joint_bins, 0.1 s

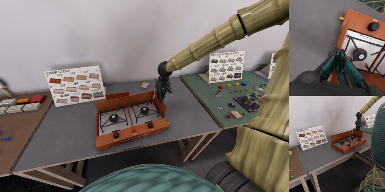R joints 148 37 15 124 -64 -45 46, 610 -301 176, 4 0 -100, 0 100 0, 3. Torso joints 680. Base. Head -18 43. Camera 130 -26 694, 70 -23 -68, -31 -95 0

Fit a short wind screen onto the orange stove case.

126 128 129 126 130 126 126 0 128 128 128 128 128 128
